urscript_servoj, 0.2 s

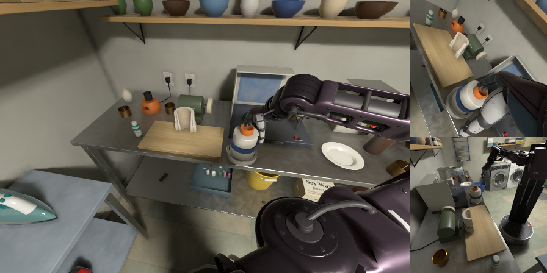R joints 69 120 -60 137 -103 67 -129, 294 -416 248, -2 -2 -100, 90 -43 -1, 77, tips 13 -6 104, 20 84 105, 5 84 106, -8 34 55, -18 32 50. Torso joints 706. Base. Head -40 43. Camera 112 -56 573, 56 -47 -68, -64 -77 0
servoj([1.2108, 2.0934, -1.0463, 2.3913, -1.7988, 1.1693, -2.2575])
rq_move(12)
set_thumb([0.013, -0.006, 0.104])
set_index([0.020, 0.084, 0.105])
set_middle([0.005, 0.084, 0.106])
set_ring([-0.008, 0.034, 0.055])
set_little([-0.018, 0.032, 0.050])
set_torso([0.706])
set_base([0.000, 0.000, 0.0000])
set_head([-0.6993, 0.7511])

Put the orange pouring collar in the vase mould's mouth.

servoj([1.2148, 2.1083, -1.0252, 2.4161, -1.7719, 1.1847, -2.2507])
set_thumb([0.013, -0.005, 0.104])
set_little([-0.017, 0.032, 0.050])
